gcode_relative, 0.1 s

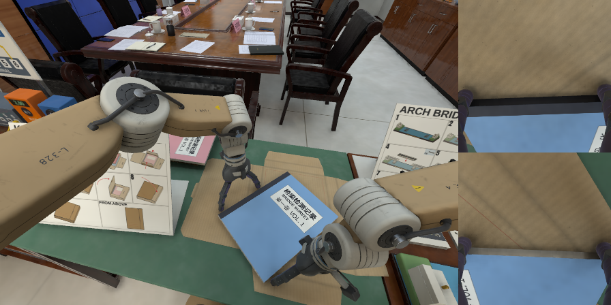R 274 -119 18, 12 12 -99, -73 68 0, 126, tips 0 -75 146, 0 74 146. L 436 55 17, -14 -15 -98, 73 -68 0, 126, tips 0 74 146, 0 -74 147. Base. Head 13 46. Camera 101 17 566, 68 15 -72, 22 -98 0

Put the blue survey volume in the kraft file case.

T1 G91 G1 X1.9 Y1.8 Z0.0
T2 G91 G1 X-2.0 Y-2.0 Z0.1
